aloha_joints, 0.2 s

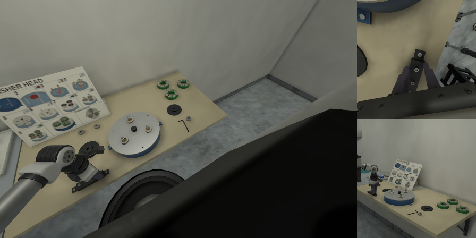R joints -102 99 103 131 91 74 31, 523 225 28, 0 0 -100, -85 -52 0, 32. Torso joints 619. Base. Camera 236 -35 603, 54 -29 -79, -47 -88 0
[-1.777, 1.736, 1.795, 2.279, 1.589, 1.292, 0.538, 0.29, 0.619, 0.000, 0.000, 0.000]

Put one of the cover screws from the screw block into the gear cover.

[-1.777, 1.736, 1.795, 2.279, 1.589, 1.293, 0.538, 0.00, 0.619, 0.000, 0.000, 0.000]
